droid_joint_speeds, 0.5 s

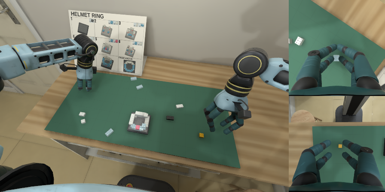R joints 90 56 -92 114 108 -99 -30, 353 -203 931, -37 1 -93, 1 100 1, 27, tips 19 -22 131, 19 21 131, -19 22 131, -19 -22 131. L joints 92 52 -107 83 -97 93 63, 489 381 858, -19 32 -93, 85 52 0, 0, tips 19 7 130, 19 -7 130, -19 -15 131, -19 13 132. Torso joints 662. Base. Head 10 53. Camera 127 14 1353, 58 10 -80, 17 -98 0

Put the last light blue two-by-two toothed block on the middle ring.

[0.00, 0.00, 0.00, 0.00, 0.00, 0.00, 0.00, 0.76, 0.000, 0.000, 0.000, 0.000, 0.000, 0.000, 0.000, 0.000, 0.000, 0.000, 0.000, 0.000, 0.03, -0.08, 0.13, 0.49, 0.42, 0.18, 1.33, 1.00, 0.000, 0.000, 0.000, 0.000, 0.000, 0.000, 0.000, 0.000, 0.000, 0.000, 0.000, 0.000, 0.001, 0.000, 0.000, 0.000, 0.00, 0.00]
